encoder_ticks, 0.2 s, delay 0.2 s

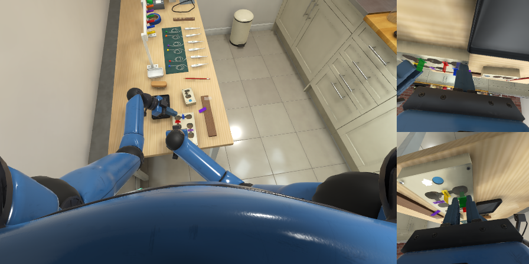R joints -50 5 95 -23 -75 45, 452 97 55, 55 7 -83, -10 99 1, 19. L joints 7 23 64 44 -92 -96, 569 124 48, 1 -70 -72, 100 2 0, 0. Torso joints 737. Camera 91 -1 821, 43 -1 -90, -1 -100 0
1480,2107,3126,1788,1191,2562,19,2133,2308,2781,2546,997,950,0,737

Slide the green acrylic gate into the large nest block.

1480,2106,3114,1787,1204,2566,34,2132,2308,2777,2545,999,949,0,737
